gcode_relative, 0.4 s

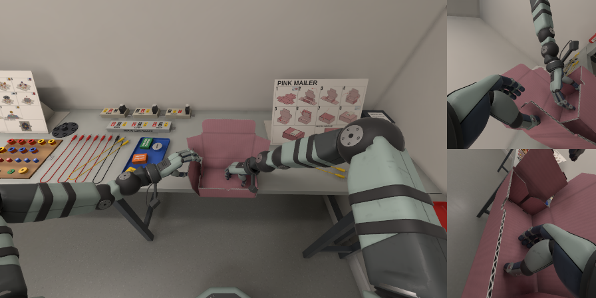R 541 -48 815, 1 0 -100, 52 85 0, 52, tips 12 7 104, 18 72 105, 4 71 105, -10 73 102. L 518 109 942, 41 -63 -66, -36 56 -75, 55, tips 12 -4 104, 18 -72 105, 3 -72 105, -10 -72 103. Base. Head 0 47. Camera 130 2 1447, 68 0 -73, 0 -100 0

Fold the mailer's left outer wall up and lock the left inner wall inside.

T1 G91 G1 X0.2 Y-0.3 Z-0.2 A0.0 B0.0 C0.0 S53.5
T2 G91 G1 X-4.0 Y5.4 Z5.3 A1.3 B0.8 C-3.7 S59.6
T2 M100 (thumb) 0.3 -0.1 1.0
